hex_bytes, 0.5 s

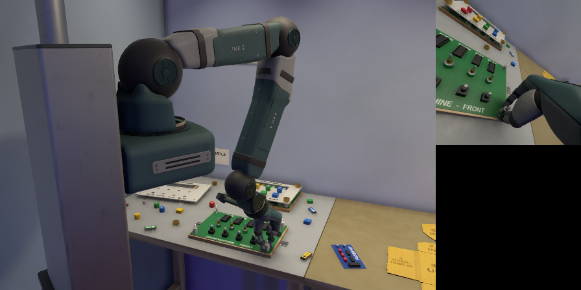R 130 519 871, 0 100 0, 79 0 62, 4, tips 16 32 124, 16 57 126, 6 44 66. Base. Camera 550, 0 26 97, 100 1 0

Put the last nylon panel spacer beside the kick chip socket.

800800800800800800C7980877F8047F08E08038007E7837800800800
